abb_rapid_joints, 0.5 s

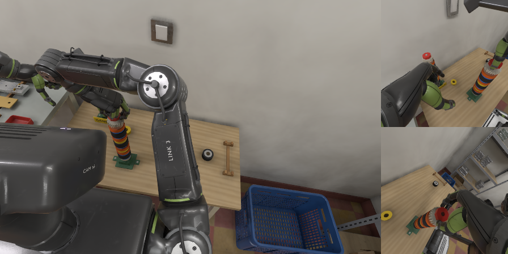R joints 124 -15 -104 74 116 -114 161, 392 66 335, 1 0 -100, 15 -99 0, 34, tips 16 21 124, 24 70 125, 6 70 125, -10 43 56, -22 42 51. L joints 63 73 -40 108 106 -72 23, 438 261 336, -17 -47 -87, -94 34 0, 48, tips 15 -4 125, 15 -90 126, 6 -43 74, -10 -41 66, -22 -39 59. Torso joints 372. Base. Camera -17 -174 868, 61 -3 -79, 11 -99 13
T_ROB_R: MoveAbsJ [123.6,-14.6,-104.5,74.1,116.1,-114.4,160.7], vmax, fine, tool0;
T_ROB_R: g_MoveTo 34.1;
T_ROB_R: Set_thumb [15.9,21.1,124.0];
T_ROB_R: Set_index [24.2,70.1,124.9];
T_ROB_R: Set_middle [6.4,70.3,125.4];
T_ROB_R: Set_ring [-9.8,43.1,55.5];
T_ROB_R: Set_little [-22.0,42.2,50.7];
T_ROB_L: MoveAbsJ [63.0,73.4,-40.0,108.4,106.5,-71.8,22.8], vmax, fine, tool0;
T_ROB_L: g_MoveTo 47.5;
T_ROB_L: Set_thumb [14.7,-4.0,124.6];
T_ROB_L: Set_index [14.9,-89.7,125.8];
T_ROB_L: Set_middle [5.7,-43.4,74.1];
T_ROB_L: Set_ring [-10.4,-40.6,66.5];
T_ROB_L: Set_little [-21.7,-39.5,59.4];
Set_torso [372.0];
Set_base [0.0,0.0,0.0];

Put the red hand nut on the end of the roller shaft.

T_ROB_R: MoveAbsJ [123.9,-15.9,-107.0,70.0,121.6,-115.1,165.9], vmax, fine, tool0;
T_ROB_R: g_MoveTo 19.3;
T_ROB_R: Set_thumb [18.3,34.2,121.2];
T_ROB_R: Set_index [23.4,62.7,123.3];
T_ROB_R: Set_middle [6.2,64.9,124.0];
T_ROB_R: Set_ring [-9.9,42.8,55.6];
T_ROB_R: Set_little [-21.4,41.7,50.8];
T_ROB_L: MoveAbsJ [62.8,73.4,-40.0,108.5,106.5,-71.6,22.7], vmax, fine, tool0;
T_ROB_L: g_MoveTo 47.4;
T_ROB_L: Set_thumb [14.7,-3.9,124.7];
T_ROB_L: Set_index [14.8,-90.5,125.6];
T_ROB_L: Set_middle [6.2,-43.7,73.4];
T_ROB_L: Set_little [-21.2,-39.5,59.2];
Set_torso [372.9];
